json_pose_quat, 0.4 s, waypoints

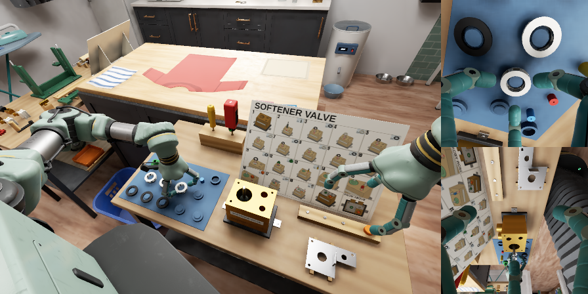R 515 -176 243, -8 26 -96, -97 20 14, 110, tips 0 -63 147, 55 31 147, -55 31 147. L 371 290 30, 0 0 -100, 30 95 0, 52, tips 0 34 135, 30 -17 135, -30 -17 135. Base. Camera 178 -125 651, 49 49 -72, 64 -76 -8
{"right": {"position": [0.515, -0.176, 0.243], "rotation": [0.050, -0.619, 0.773, 0.130], "gripper": 0.110, "thumb": [0.000, -0.063, 0.147], "index": [0.055, 0.031, 0.147], "middle": [-0.055, 0.031, 0.147]}, "left": {"position": [0.371, 0.290, 0.030], "rotation": [0.001, -0.152, -0.988, 0.001], "gripper": 0.052, "thumb": [0.000, 0.034, 0.135], "index": [0.030, -0.017, 0.135], "middle": [-0.030, -0.017, 0.135]}, "base": [0.000, 0.000, 0.000]}

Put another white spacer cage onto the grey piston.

{"right": {"position": [0.515, -0.175, 0.243], "index": [0.054, 0.031, 0.147], "middle": [-0.054, 0.031, 0.147]}, "left": {"position": [0.371, 0.290, 0.012], "rotation": [0.000, -0.150, -0.989, 0.000], "middle": [-0.030, -0.016, 0.135]}}
